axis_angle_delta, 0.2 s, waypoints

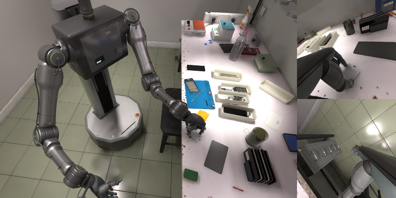R 686 -422 719, 65 72 -24, 4 -35 -94, 114, tips 18 -44 125, 25 155 125, 5 154 126, -15 155 122, -37 148 100. L 798 71 769, 17 -11 -98, -51 -86 1, 30, tips 19 -23 148, 18 -90 149, 7 -52 82, -12 -49 73, -26 -48 66. Camera 912 -456 1658, -44 47 -77, 74 67 -1

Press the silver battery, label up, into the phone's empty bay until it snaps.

right position: 0.0 0.0 0.0; thumb: -0.1 0.0 0.0; index: 0.0 -0.1 0.0; middle: 0.0 0.0 0.0; ring: 0.0 0.1 0.0; little: -0.1 0.1 -0.2
left position: -0.1 0.1 -0.4; rotation: -0.31 -0.33 -0.89 21.9; gripper: 1.4; thumb: 0.0 -1.5 -0.2; index: 0.2 1.6 -0.3; middle: 0.0 0.0 -0.4; ring: 0.0 -0.1 -0.4; little: 0.1 0.0 -0.3
